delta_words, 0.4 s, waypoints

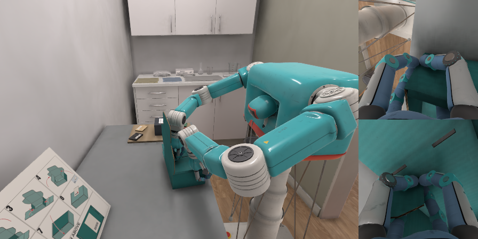R -28 551 792, -6 100 -1, 36 1 -93, 1, tips 0 -9 120, 11 0 120, 0 5 122, -6 0 122. L 99 539 639, 31 95 8, -49 23 -84, 7, tips 0 12 119, 8 0 119, 0 -9 119, -13 0 119. Base. Camera 1374, -1 40 92, 100 1 0

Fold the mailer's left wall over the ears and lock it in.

R right 1 down 8 away 1 tipright 1 close 1t500508496i484500491m500479485r522500484 L left 1 down 20 near 2 tipright 1 close 7t500496499i494500497m500507496r508500496 B500500500
